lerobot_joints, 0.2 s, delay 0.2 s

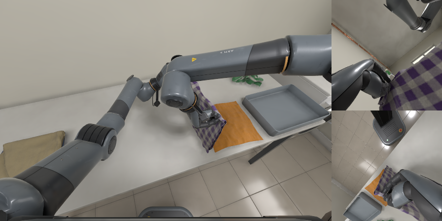R joints 93 51 -92 111 -103 104 150, 424 -180 1093, 30 -91 -28, -9 26 -96, 0, tips 16 46 121, 24 58 124, 6 58 124, -13 54 121. L joints 48 2 2 37 132 -70 -112, 678 -90 1090, 32 -94 -9, -3 9 -100, 0, tips 16 -45 121, 24 -58 125, 6 -57 124, -13 -52 121. Torso joints 756. Base. Head 0 52. Camera 126 0 1504, 62 0 -78, 0 -100 0
{"right_j1.pos": 92.9, "right_j2.pos": 50.7, "right_j3.pos": -92.4, "right_j4.pos": 111.2, "right_j5.pos": -102.7, "right_j6.pos": 103.7, "right_j7.pos": 149.5, "right_grip.pos": 0, "right_thumb_x.pos": 15.8, "right_thumb_y.pos": 46.0, "right_thumb_z.pos": 120.6, "right_index_x.pos": 24.5, "right_index_y.pos": 57.7, "right_index_z.pos": 124.0, "right_middle_x.pos": 5.6, "right_middle_y.pos": 57.7, "right_middle_z.pos": 123.9, "right_ring_x.pos": -13.2, "right_ring_y.pos": 53.7, "right_ring_z.pos": 121.0, "left_j1.pos": 47.9, "left_j2.pos": 1.6, "left_j3.pos": 1.7, "left_j4.pos": 37.3, "left_j5.pos": 132.5, "left_j6.pos": -70.5, "left_j7.pos": -112.1, "left_grip.pos": 0, "left_thumb_x.pos": 16.4, "left_thumb_y.pos": -44.8, "left_thumb_z.pos": 121.1, "left_index_x.pos": 24.5, "left_index_y.pos": -57.7, "left_index_z.pos": 124.6, "left_middle_x.pos": 5.6, "left_middle_y.pos": -57.1, "left_middle_z.pos": 124.1, "left_ring_x.pos": -13.0, "left_ring_y.pos": -52.2, "left_ring_z.pos": 121.3, "t1.pos": 756.1, "forward.pos": 0.0, "left.pos": 0.0, "turn_left.pos": 0.0, "pan.pos": 0.0, "tilt.pos": 51.7}

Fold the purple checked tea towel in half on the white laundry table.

{"right_j1.pos": 92.4, "right_j2.pos": 47.0, "right_j3.pos": -92.3, "right_j4.pos": 109.8, "right_j5.pos": -102.5, "right_j6.pos": 104.2, "right_j7.pos": 151.9, "right_grip.pos": 0, "right_thumb_x.pos": 20.2, "right_thumb_y.pos": 64.8, "right_thumb_z.pos": 111.0, "right_index_x.pos": 23.6, "right_index_y.pos": 44.5, "right_index_z.pos": 118.3, "right_middle_x.pos": 5.6, "right_middle_y.pos": 50.4, "right_middle_z.pos": 120.5, "right_ring_x.pos": -13.2, "right_ring_y.pos": 53.6, "right_ring_z.pos": 121.1, "left_j1.pos": 45.4, "left_j2.pos": 2.8, "left_j3.pos": 1.6, "left_j4.pos": 39.7, "left_j5.pos": 132.5, "left_j6.pos": -71.4, "left_j7.pos": -111.1, "left_grip.pos": 0, "left_thumb_x.pos": 20.4, "left_thumb_y.pos": -65.0, "left_thumb_z.pos": 111.0, "left_index_x.pos": 23.5, "left_index_y.pos": -41.0, "left_index_z.pos": 117.5, "left_middle_x.pos": 5.6, "left_middle_y.pos": -50.1, "left_middle_z.pos": 120.9, "left_ring_x.pos": -13.1, "left_ring_y.pos": -52.1, "left_ring_z.pos": 121.3, "t1.pos": 756.1, "forward.pos": 0.0, "left.pos": 0.0, "turn_left.pos": 0.0, "pan.pos": -0.2, "tilt.pos": 51.7}
